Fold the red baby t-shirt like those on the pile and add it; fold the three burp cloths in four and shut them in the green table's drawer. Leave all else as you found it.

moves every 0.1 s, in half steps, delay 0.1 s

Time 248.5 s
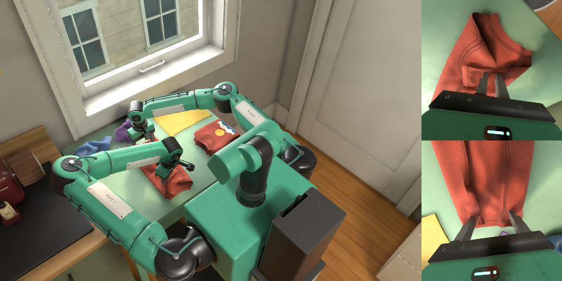C548 R428788501500600500424500435078e519714502 L456787454481598506454497411018e401699394

R503478500 L491458495514494493507
R501470498e497484497 L488452492515490492500
R501468498500498500491 L487456494513486490503
R507470504497488503492 L487464497513484488500
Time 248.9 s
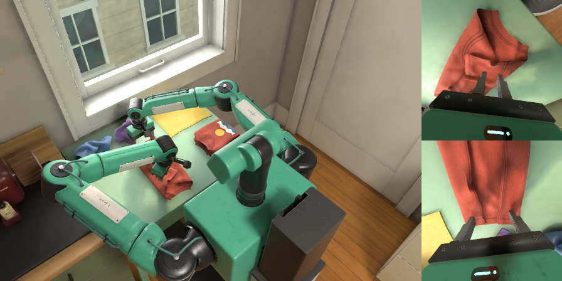C548 R428783501500600500424500435078e520712502 L454779453485598514459507409028e397696387

R513474509498480506497 L484476500512482486500
R515478513496476507500 L483484504508484488500
R515482513496472507496 L483490507505486488500
R515486510496472507500 L485494508503488490500
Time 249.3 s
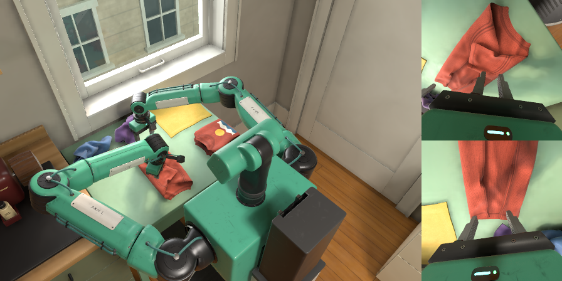C548 R430778503496600497435496424062e524709504 L450774453492598520472517406028e392696378

R515488510496472507496 L484496510505488491500
R515490510496472507500 L478494516503486490500
R513492509498472506497e515504507 L473494519503484487500
R512494508498472506500e513502506 L470494522502482486500
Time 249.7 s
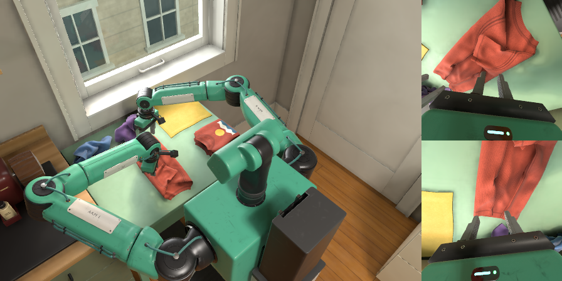C548 R433776506492599494453490412055e530710508 L446773456498598522484521404028e390698374

R511492509498472506496e513506506 L470496522502482486500
R510494506499474507500e510506506 L471494525502482486500
R507498504499476507497 L469496526502482486500
R506498502500476506500 L468496528502482486500
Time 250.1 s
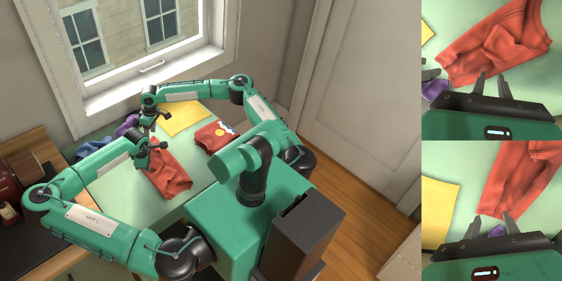C548 R435775508489599491472488405048e534710509 L439772462506597523499523403028e388702371

R506500502500476506497 L469496526499480486500
R506500502499476507500 L472496526498482487500
R507500504499476507497 L475496526499484489500
R507500504502476507500 L475498526499484489500e504504511
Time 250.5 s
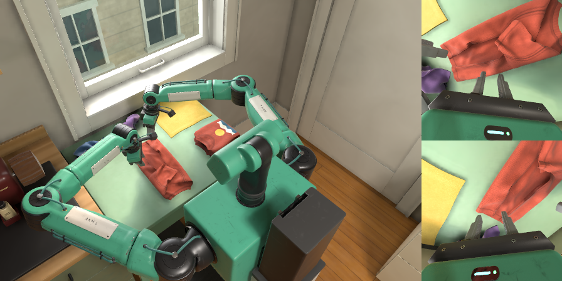C548 R436776508486598488491486401042e536712511 L432772468512596524515522404028e388705370

R506500502502476507497 L476498524498484490500e504504511
R504500501502476507500 L481498526498484493500
R504502501502476507497 L485500524498484493500
R504502501502476507500 L485500524497486492500
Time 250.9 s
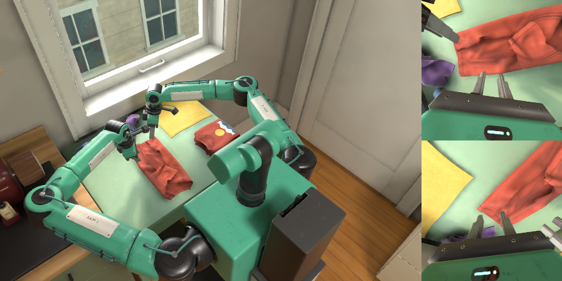C548 R437776509483598486510488401036e539714512 L427772474516596524528519406028e388706372

R504502501502476507497 L486500522497486492500
R503500500502478507500 L488504524498486493500
R503500500500478506496e500506500 L491506526498486493500
R503502500502478504500 L491506526497488495500
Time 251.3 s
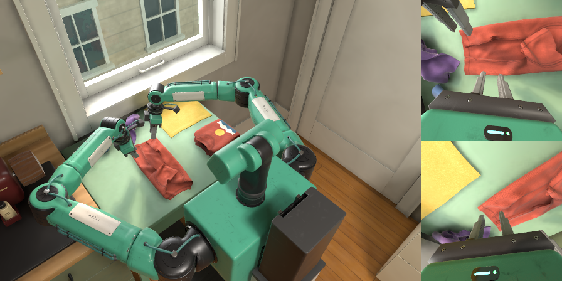C548 R437777510481597484527490404029e541716513 L424773479520595524539514409028e389708376

R503504500503480505500 L489506525497488495500
R503504497503480505500 L493508526498486493500
R500502497503480505500 L495508527498486493500
R498502496503482503500 L495510527497488495500
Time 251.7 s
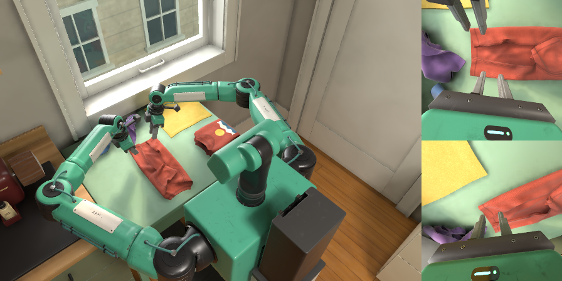C548 R437778510480597483543493410030e541717513 L422775485522595523549510413028e391711380

R498504496503480503500 L495512530495488493500
R494508492506476505500 L494516540495482490500
R491510489508472507500e481504494 L498520548495480490500
R494506492505482504500 L501514533497488495500
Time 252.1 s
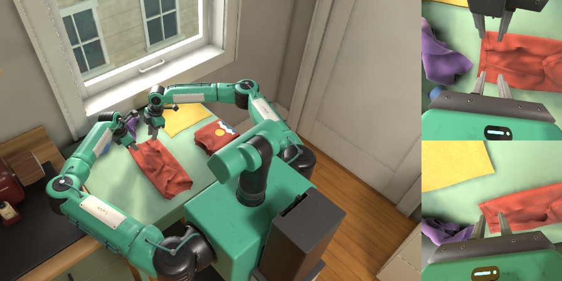C548 R436780509480597483558498418030e540719512 L420779493526594522559503419028e395714387

R500500497502494501500
hold
hold
hold
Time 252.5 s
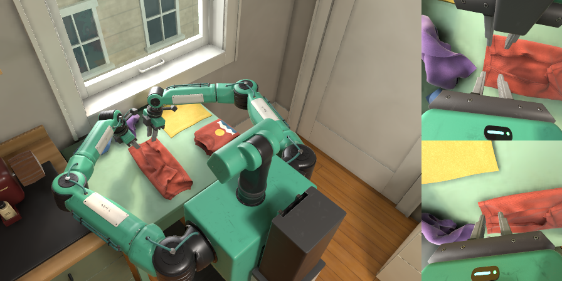C548 R436780508480597483562499422030e539718512 L420780496526594522562501421028e397715391

hold
hold
R503498500 L501498498500498500500
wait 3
R498508499 L501508498
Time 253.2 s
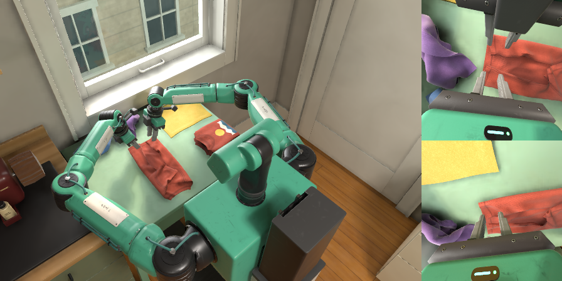C548 R436780508480597483562499422030e540718512 L420780496526594522562501422028e397715391

R498518499 L500518500
R500522500 L500522500
R500520500 L500520500
R500520500 L500520500
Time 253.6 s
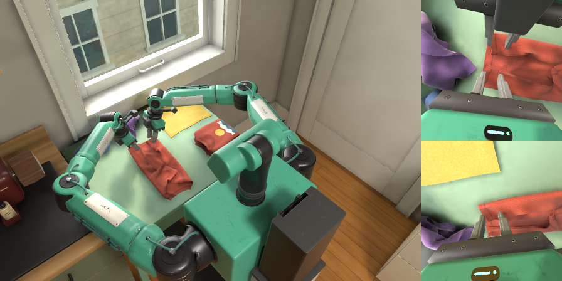C548 R436784509480597483562499422030e539720512 L420784496526594522562501422028e398717392

R501518498 L500520500
R501512498500500500497 L501514498
R501502498500500500508
hold
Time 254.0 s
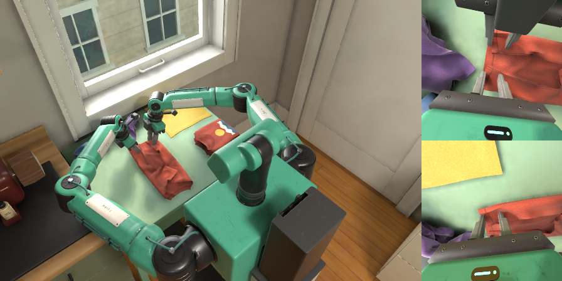C548 R435787509480597483562499422027e539722512 L420787497526594522562501422028e398719392

hold
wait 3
R501502498500500500495 L501500498500500500495
R503502497 L503500497
R504502495500500500490 L505500494500500500494
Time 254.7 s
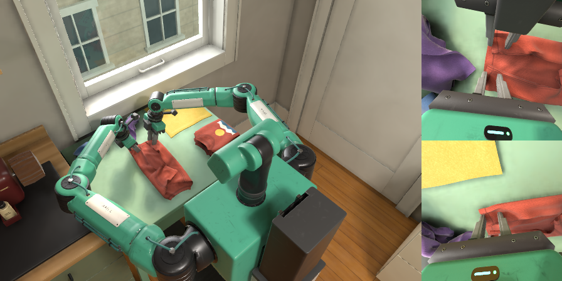C548 R435787509480597483562499422023e539722512 L420787497526594523562502422023e398719392

R505502494 L507500492
R507502492500500500493 L507500492500500500494
R507502492 L505502494
R507502492500500497494 L505502494500500500494
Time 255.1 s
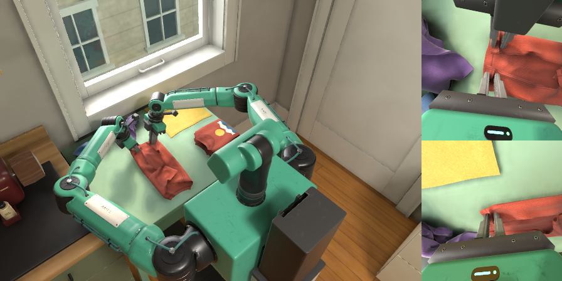C548 R436787508480596483562500422012e540722512 L421787496526594523562502422012e398719391

R507502492500500497494 L507500492498500499494
R507502492500500500500 L505500491
hold
hold
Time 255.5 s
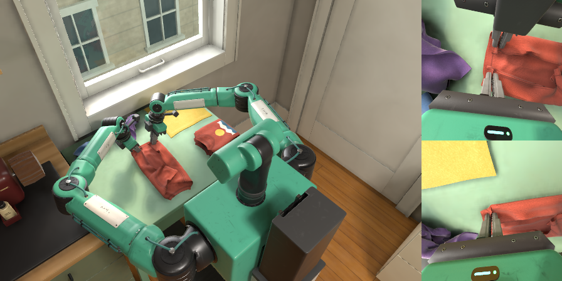C548 R437787507480597483562499421005e540722512 L422787495526594522562501422004e397719391

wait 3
R503492497 L503490497
R504482495 L501480496
R505474494502500501500 L502474494502500501500
R507472492503500503500 L505472491505500504500
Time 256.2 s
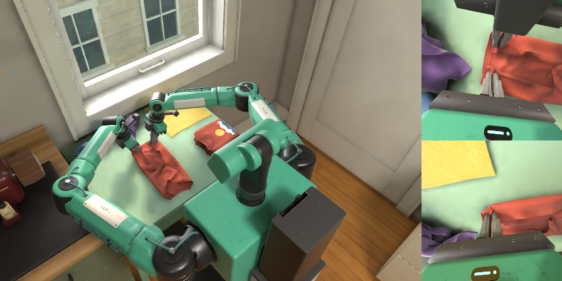C548 R437786506480597483562499422004e541722512 L422786495526594522562501422004e397718390

R508470491506500505500e512482505 L508468488508500507500
R512468486509500508500e518476507 L510468485509500508500
R514468483512500510500 L511470481511500509500
R514470483512500510500 L513470479512500510500e487472473
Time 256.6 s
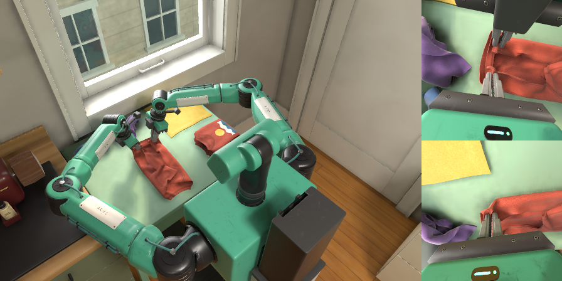C548 R439780505476596488562505422004e545717514 L423780492523594527562507422004e394714386

R510480488508500507500 L509480487508500507500
hold
hold
hold
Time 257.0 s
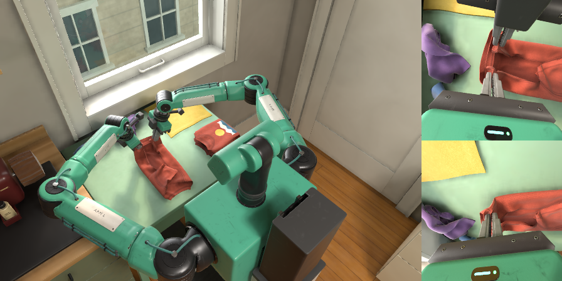C548 R441776502471596493561513422004e549714515 L425775490518593532562515423004e392710382

hold
hold
hold
R508488491506500505500 L503488490508500507500
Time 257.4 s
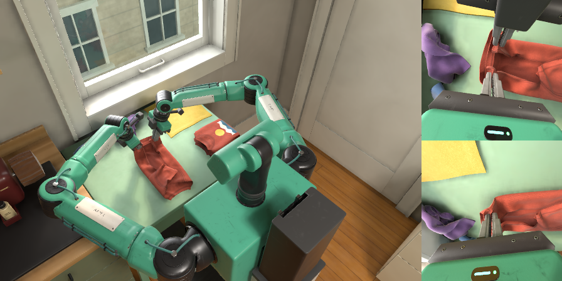C548 R441776503471596493561513422004e549715515 L425776490518593532562515423004e392710382

R512476484514500512500 L510476482515502513500
R515470479517502514500 L514470478517502514500
R515472479515502513500 L513472479514500515500
R514474481515500513500 L510474482515500513500
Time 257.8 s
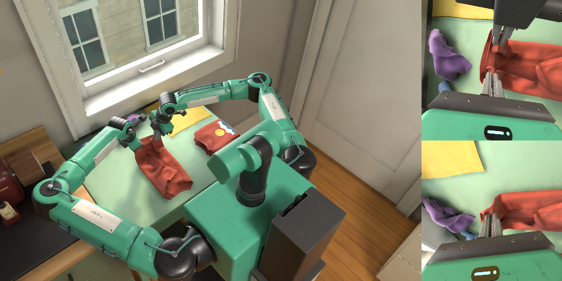C548 R443772500465594501560523423004e553712516 L427772487512591540559526424004e391706378

R513474482515500513500 L511474481517500514500
R513474482515502513500 L513474479517500514500
R513474482514502512500 L513474482515502513500
R510484488509500508500e506488500 L508482488
